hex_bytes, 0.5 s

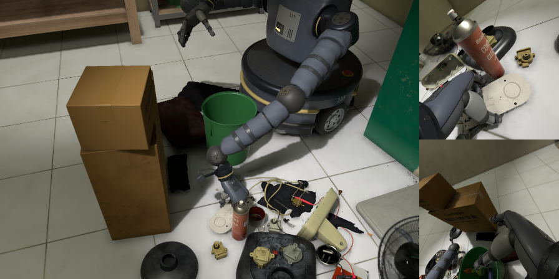R -56 594 1212, 17 57 -80, -97 25 -3, 96, tips 15 -12 123, 21 106 124, 4 106 125, -13 107 122, -28 104 102. L 64 1045 756, -8 99 -8, -73 0 68, 51, tips 15 0 125, 15 -88 125, 6 -44 68, -10 -40 60, -21 -39 54. Camera 1064, -1 67 74, 100 2 0

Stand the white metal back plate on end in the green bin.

8528057F08607EC9353E98028D58127FF72281380172C80080172980180677E84581181679E800800800A028007F27FA8008008008007FF7D57F57EC7D87FC7EF7E0
